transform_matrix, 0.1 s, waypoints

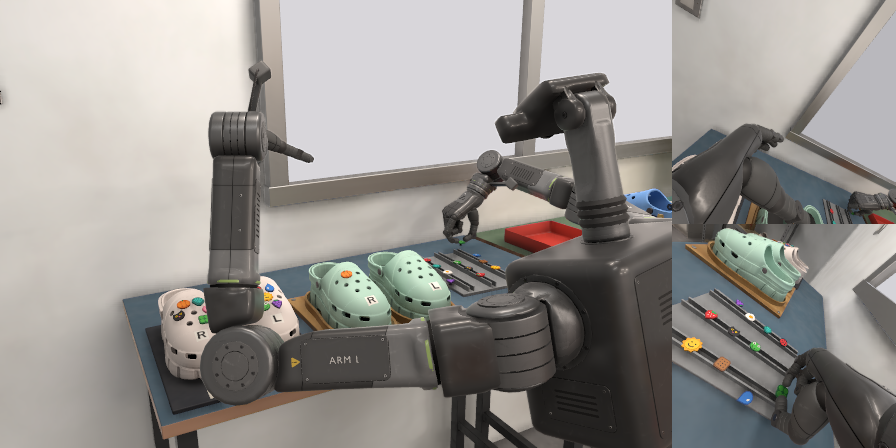R 655 -364 42, 1 2 -100, 27 96 2, 6, tips 18 31 107, 18 60 108, 7 44 67, -10 41 59, -21 41 53. L 565 231 359, 21 -90 -38, -98 -21 -3, 96, tips 15 12 123, 21 -106 124, 4 -106 125, -13 -107 122, -28 -104 102. Base. Camera -279 761 509, 76 -58 -27, -61 -79 -3
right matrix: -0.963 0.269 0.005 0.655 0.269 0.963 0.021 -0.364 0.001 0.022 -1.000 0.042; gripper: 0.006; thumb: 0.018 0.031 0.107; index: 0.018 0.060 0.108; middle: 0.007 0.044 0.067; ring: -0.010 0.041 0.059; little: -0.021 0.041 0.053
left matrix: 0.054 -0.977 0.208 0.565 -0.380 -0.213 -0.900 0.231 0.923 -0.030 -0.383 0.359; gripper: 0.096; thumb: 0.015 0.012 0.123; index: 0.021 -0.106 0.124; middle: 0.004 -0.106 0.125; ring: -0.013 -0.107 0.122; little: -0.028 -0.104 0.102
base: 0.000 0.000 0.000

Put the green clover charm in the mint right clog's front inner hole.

right matrix: -0.911 0.412 0.037 0.640 0.413 0.910 0.046 -0.329 -0.015 0.057 -0.998 0.097; gripper: 0.000; thumb: 0.018 0.034 0.105; index: 0.019 0.055 0.106
left matrix: 0.055 -0.977 0.208 0.565 -0.379 -0.213 -0.900 0.231 0.924 -0.029 -0.382 0.359
